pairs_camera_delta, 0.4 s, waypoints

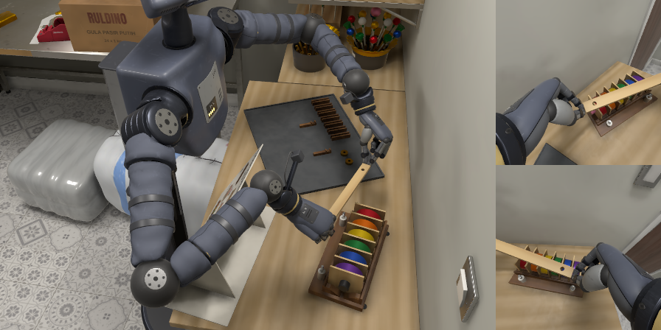R 186 151 1196, 27 40 88, 83 37 -42, 0, tips 15 39 123, 17 51 125, 7 44 68, -10 41 61, -22 40 55. L 336 -10 1354, -20 90 39, -83 -37 42, 0, tips 14 -40 124, 17 -51 126, 7 -43 69, -10 -41 61, -22 -40 55. Base. Camera 1170, -4 -72 -69

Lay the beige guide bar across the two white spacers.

R: position x=-8 y=-7 z=+2 rotation rx=-0.5 ry=+0.5 rz=-0.6 thumb thumb_x=+1 thumb_y=+4 thumb_z=+0 index index_x=+1 index_y=-3 index_z=-1 middle middle_x=+0 middle_y=+0 middle_z=+1 ring ring_x=+0 ring_y=+0 ring_z=+0 little little_x=+0 little_y=+0 little_z=+1 | L: position x=-10 y=-4 z=-1 rotation rx=-0.3 ry=+0.5 rz=-0.3 thumb thumb_x=+0 thumb_y=-3 thumb_z=-1 index index_x=+1 index_y=+4 index_z=-1 middle middle_x=+0 middle_y=+0 middle_z=+0 ring ring_x=+0 ring_y=+0 ring_z=+0 little little_x=+0 little_y=+0 little_z=+0 | base forward=-2 left=+0 turn_left=-0.2
